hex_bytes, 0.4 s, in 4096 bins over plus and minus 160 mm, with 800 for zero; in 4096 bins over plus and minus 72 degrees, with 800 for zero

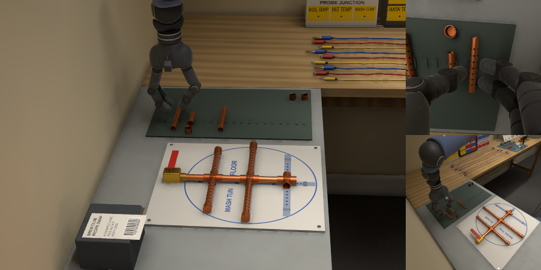R -115 849 1573, 0 100 0, -99 0 12, 17, tips 0 -21 176, 15 19 178, -15 19 178. Base. Camera 913, -3 52 85, 100 5 0

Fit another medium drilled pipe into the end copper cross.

7F78039567F87F780FE12800800800800800800800800800800800800
